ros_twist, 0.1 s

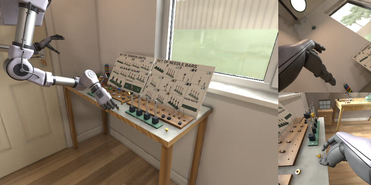R 289 -390 28, 56 -12 -82, -36 -93 -11, 14, tips 15 25 125, 22 65 126, 5 44 74, -11 40 66, -27 38 59. L 289 257 330, 92 -15 -37, -34 20 -92, 96, tips 15 12 123, 26 -105 124, 5 -106 125, -16 -106 122, -40 -102 103. Base. Camera -230 -1058 434, 69 64 -35, 68 -73 1

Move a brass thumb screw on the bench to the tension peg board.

right_twist: {linear: {x: 0.000, y: 0.000, z: 0.000}, angular: {x: 0.00, y: 0.00, z: 0.00}}
right_gripper: {position: 0.014}
right_thumb: {thumb_x: 0.000, thumb_y: 0.014, thumb_z: 0.004}
right_index: {index_x: 0.002, index_y: 0.025, index_z: 0.008}
right_middle: {middle_x: 0.000, middle_y: 0.000, middle_z: 0.000}
right_ring: {ring_x: 0.000, ring_y: 0.000, ring_z: 0.000}
right_little: {little_x: 0.000, little_y: 0.000, little_z: 0.000}
left_twist: {linear: {x: 0.000, y: 0.000, z: 0.000}, angular: {x: 0.00, y: 0.00, z: 0.00}}
left_gripper: {position: 0.096}
left_thumb: {thumb_x: 0.000, thumb_y: 0.000, thumb_z: 0.000}
left_index: {index_x: 0.000, index_y: 0.000, index_z: 0.000}
left_middle: {middle_x: 0.000, middle_y: 0.000, middle_z: 0.000}
left_ring: {ring_x: 0.000, ring_y: 0.000, ring_z: 0.000}
left_little: {little_x: 0.000, little_y: 0.000, little_z: 0.000}
cmd_vel: {linear: {x: 0.000, y: 0.000}, angular: {z: 0.00}}
